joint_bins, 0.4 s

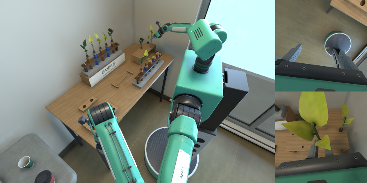R joints 79 100 -90 87 99 -34 -9, 515 -777 1083, 70 -11 -71, -15 -99 0, 17. L joints 4 92 20 128 107 -108 41, 365 431 1223, 0 0 -100, 0 -100 0, 110. Torso joints 730. Base. Camera 157 639 1852, 23 -62 -75, -94 -35 0

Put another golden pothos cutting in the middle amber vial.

130 152 135 179 134 119 113 1 127 129 128 128 128 129 128 255 128 128 128 128
